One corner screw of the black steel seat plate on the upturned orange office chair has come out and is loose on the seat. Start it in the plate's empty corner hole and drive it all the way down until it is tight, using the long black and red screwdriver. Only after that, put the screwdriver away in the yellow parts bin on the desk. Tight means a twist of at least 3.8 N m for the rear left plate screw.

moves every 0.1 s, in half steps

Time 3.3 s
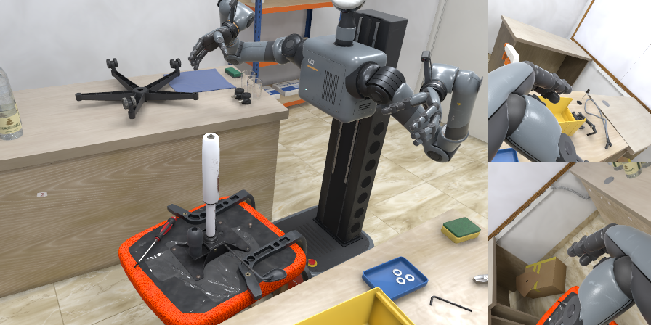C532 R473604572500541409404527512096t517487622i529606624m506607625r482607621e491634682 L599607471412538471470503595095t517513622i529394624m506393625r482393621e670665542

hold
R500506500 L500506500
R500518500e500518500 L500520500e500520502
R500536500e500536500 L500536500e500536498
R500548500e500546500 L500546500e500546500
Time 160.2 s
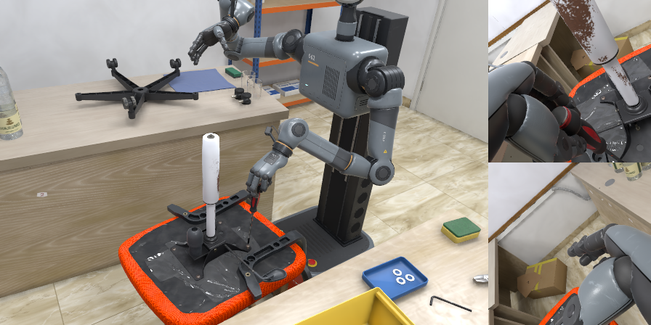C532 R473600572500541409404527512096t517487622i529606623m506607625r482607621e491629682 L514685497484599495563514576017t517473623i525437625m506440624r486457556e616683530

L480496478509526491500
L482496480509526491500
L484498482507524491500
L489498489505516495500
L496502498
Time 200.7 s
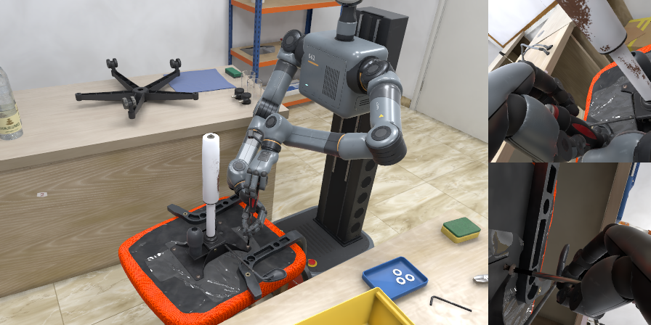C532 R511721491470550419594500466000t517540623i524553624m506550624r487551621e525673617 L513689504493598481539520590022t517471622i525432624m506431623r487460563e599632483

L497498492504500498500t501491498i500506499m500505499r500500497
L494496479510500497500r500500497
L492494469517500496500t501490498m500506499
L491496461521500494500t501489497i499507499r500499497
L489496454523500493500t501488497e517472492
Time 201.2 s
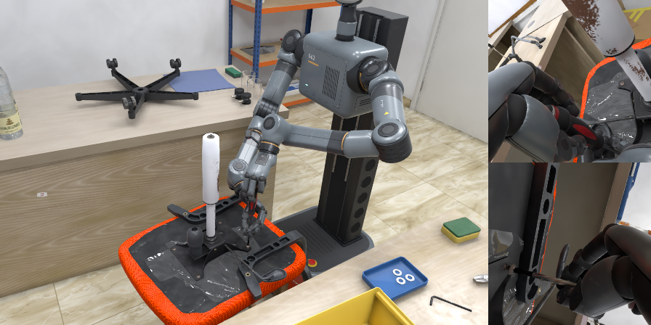C532 R511721491470550419594500466000t517540623i524553624m506550624r487551621e525673617 L511689498496600492539509592021t517471623i525433624m506432624r487459559e602629482

L487498452523500493500t501487497m500507498e515470492
L489500458521500494500i499507498r500499499
Rt501508497i500495498m500496499 L492500467519500496500
Rt501513495i499491497m500494498r500499500 L495500477512500497500
Rt502514495i499490496
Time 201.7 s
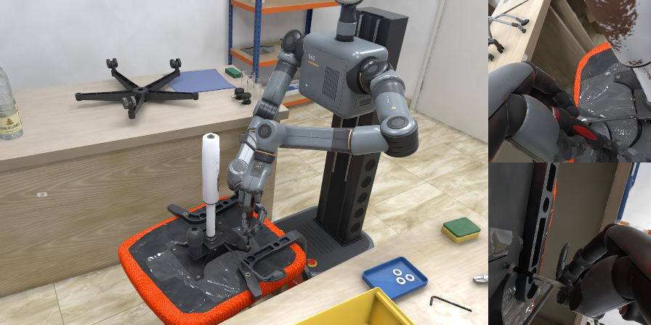C532 R511721490470550419594500466000t517541623i524554625m506549624r487551621e525673616 L509689489502599510539490591021t516472623i525434624m506433624r487458557e605624481

Lt502485496r500499500
Ri499490496r500499499
Rr500499499
R502500502e494496503
R500500498e490492497
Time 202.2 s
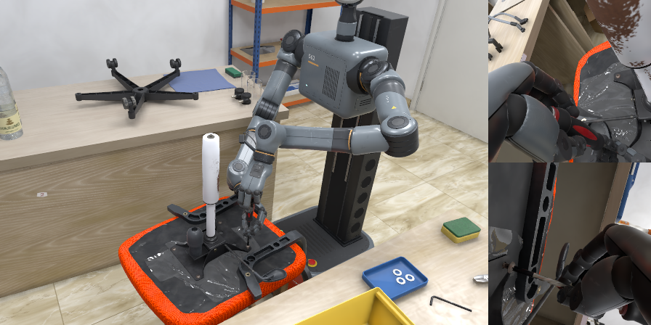C532 R510721490470550419594500465000t517541623i524554625m506548624r487549620e524673616 L509689489502599511539490591021t517471623i525434624m506433624r486457557e605624481

R498500498500500500500e495494495
Re498498498
Rt501511496r500501501
Rt501509497i499492497m500497499
Rt501504498i500495498m500498499
L500500500500530504500
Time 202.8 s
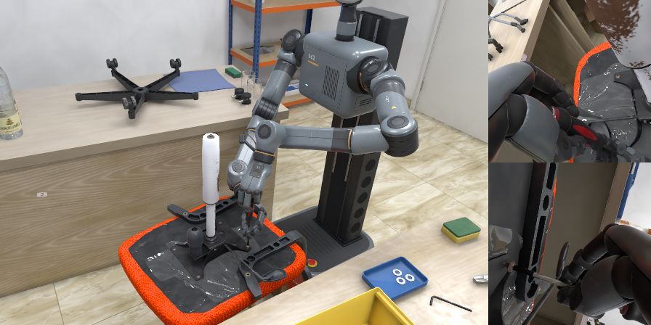C532 R510721489470550419594500465000t517541623i524553625m506548624r487550621e524672615 L509689489501599510542490590021t517471623i525434624m506433624r486457557e605624481

L500502500501578508500
L504502498503606510500
Rt500506499 L506502499503608510500e555454498
Rt500508498i500495498 L502502498501598510500
Rt501510497i500494498m500497499r500499500 L500502498501582508500e510462499
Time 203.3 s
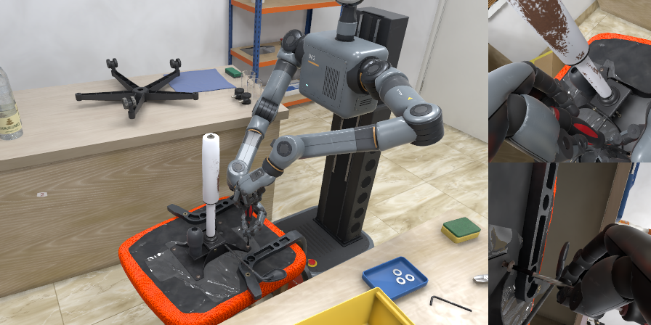C532 R510721489470550419594500465000t517541623i524553624m506548624r487550621e523672615 L509689489502600510597496524021t519471623i525433624m506433624r486457557e618614480

Rt501511496i499493498 L502502498501570508500
R502500500t501512495i499492497m500496498 L502502496501566506500
Rt501514494i499491496r500498499 L502502498501566506500
Rt501514495 L500502500501568506500
L500502502501568506500t498486496
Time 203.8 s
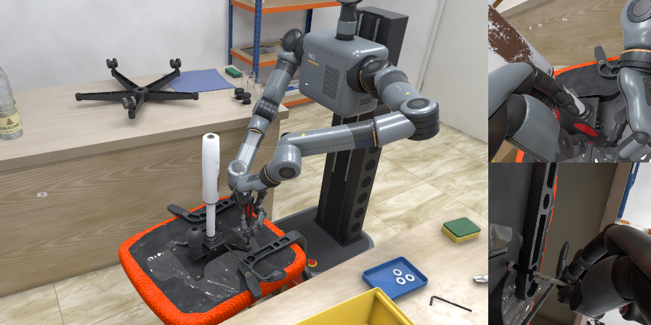C532 R510721489470550419594500465000t517542623i524552624m506548624r487548620e524671615 L509689488501600509593503463021t519471623i525433624m506434624r486457557e615611480

L500502502503574506500e458528499
Rt502513495 L502502502503590506500
L500502502501606508500
L498502502501618508500
L500502502501622508500t497486496m500505499e380530530
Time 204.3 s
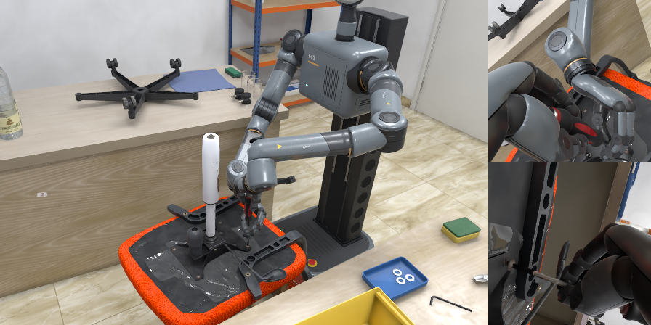C532 R510721489470550419594500465000t517543623i524552624m506548624r487548620e523672615 L509689488500600510527509404021t519471623i525433624m506434624r486457557e597621481

L500500504501622508500
L500500502501614508500
L500500502502576504500
L500500500500530500500
L502500500498508500500
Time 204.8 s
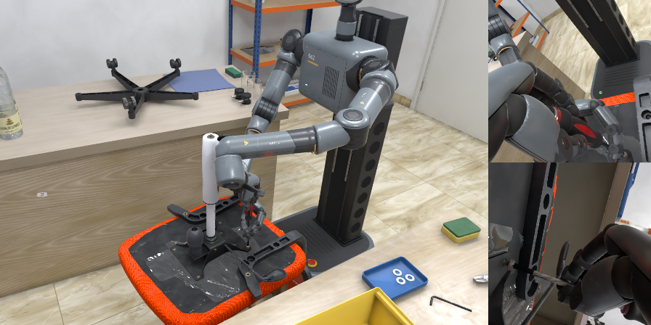C532 R510721489470550419594500465000t517543623i524552624m506548624r487548620e524672615 L509689488501599511461511408021t518471623i525433624m506433624r486457557e576624489

hold
hold
R500500500 L500500500t497486496i500507499
R498500498 Lt498489497i500506499m500504499
Lt499496499i500502500m500502500
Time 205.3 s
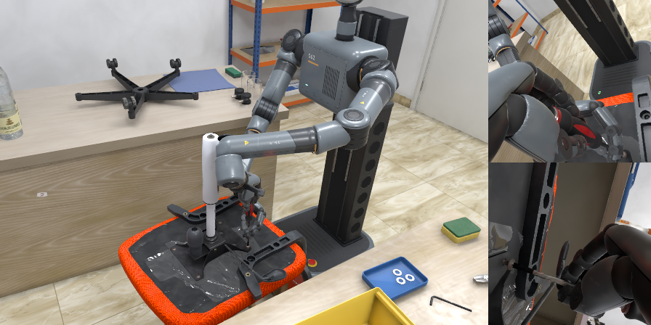C532 R510721489470550419594500466000t517543623i524552624m506548624r487548620e524671614 L509689488501599511461510409021t517471623i525433624m506433624r486457557e576624489

Rt501508497i500495498m500497498r500501501 Lt501500500i500499500m500499500
Rt501504499i500497499m500498499 Lt501501500i500498500
Lt500501500i500498500m500498500
Lt499502500i500498500m500497500
Lt499507500i501494500m500494500r500501501
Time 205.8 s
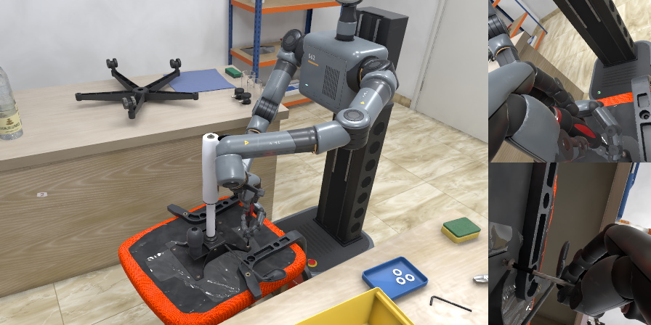C532 R510721489470550419594500466000t517542623i524553624m506549625r487549621e524671614 L509689488501599510461510409027t518474624i526430625m506430624r486457557e576624489

Lt499510500i501493500m500491500r500501505
Lm500494500
Lr500501505
Lr500501505
hold
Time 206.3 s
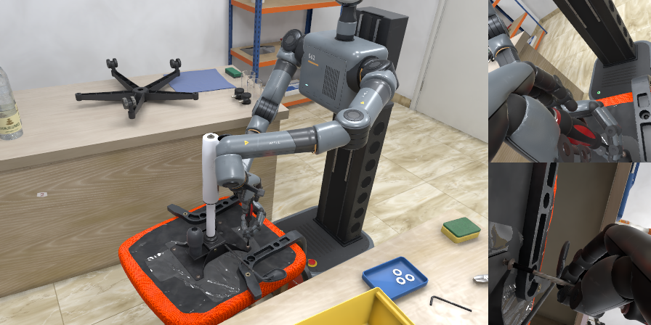C532 R510721489470550419594500466000t517542623i524553624m506549625r487549621e524671614 L509689488501599510461510409043t517483624i526423625m506423624r487459564e576624489

Lr500501503
Lr500501502
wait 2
L500502500498452496500e537496480
Re494500503 L500502498499406492500
L502500496499388490500e604482458
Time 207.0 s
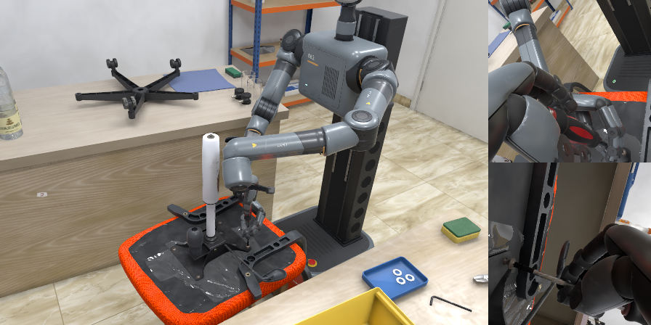C532 R509722489470550419594500465000t517542623i524553624m506549625r487549621e523671615 L509689488501600510494510401043t517483624i526423625m506423624r487460567e583624486

L502500498499386490500
L502498500499384492500
R498498502 L502496500499388492500e599458483
L502498500501402494500
Re502498498 L500498500498418496500e551448498
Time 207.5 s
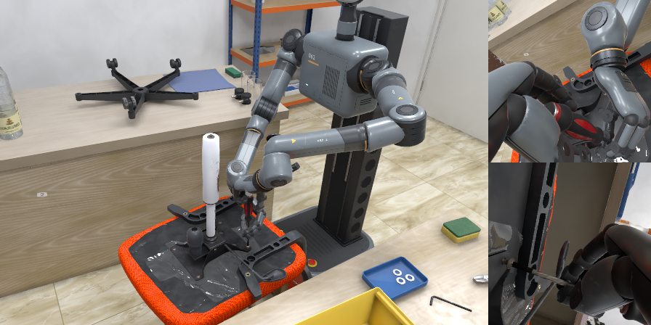C532 R510721489470550419594500466000t517542623i524553624m506549625r487549621e523671614 L509689488502599510581504442043t517484624i526423625m506423624r487460567e609614480

L500502502498426496500
Rm500500499r500502500 L498498502498430496500
Rm500498499r500499500 L502498504500436496500
Rr500499500 L502498504500438496500e526512501
Rr500499500e498504502 L500500504498436496500e524544501
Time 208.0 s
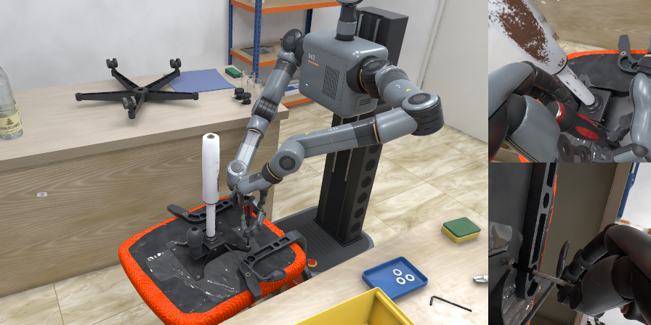C532 R510721489470550419594500466000t517542623i524553624m506549625r487549621e523671615 L509689488502599510600498501043t517484624i526423625m506423624r487460567e616608480

Rr500499500e500500500 L498502504499422494500e516564502
L498500502499410494500t500498500i500502500m500501500
L498500500497398492500t500497500i500501500
L498498502497392490500t500499500
Rr500499500 L498500502497388490500t500499500
